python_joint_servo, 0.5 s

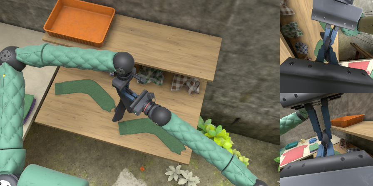R joints 78 63 -76 134 -106 6 -166, 628 -63 401, 36 93 0, 93 -36 0, 5. L joints 105 23 -80 108 108 -101 -23, 629 -65 428, 0 1 -100, -94 35 1, 13. Torso joints 648. Base. Camera -19 -317 1705, 45 12 -89, 28 -96 1
right.servo_j([1.369, 1.104, -1.324, 2.347, -1.852, 0.110, -2.891])
right.gripper.move(0.005)
left.servo_j([1.833, 0.407, -1.389, 1.885, 1.888, -1.764, -0.402])
left.gripper.move(0.013)
torso.move(0.648)
base.move(0.000, 0.000, 0.000)

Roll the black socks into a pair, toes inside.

right.servo_j([1.365, 1.104, -1.321, 2.347, -1.856, 0.112, -2.888])
right.gripper.move(0.000)
left.servo_j([1.871, 0.423, -1.392, 1.871, 1.920, -1.769, -0.426])
left.gripper.move(0.065)
